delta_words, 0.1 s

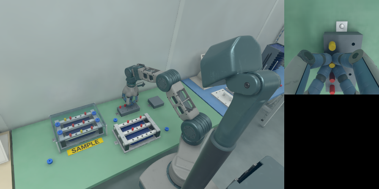R -2 872 936, 0 100 0, -26 0 -97, 8, tips 0 -12 158, 13 0 158, 0 14 158, -13 0 158. Base. Camera 921, 6 64 76, 100 -10 0

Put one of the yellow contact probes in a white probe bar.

R left 1 up 11 close 8t500506497i492500495m500492496r508500495 B500500500
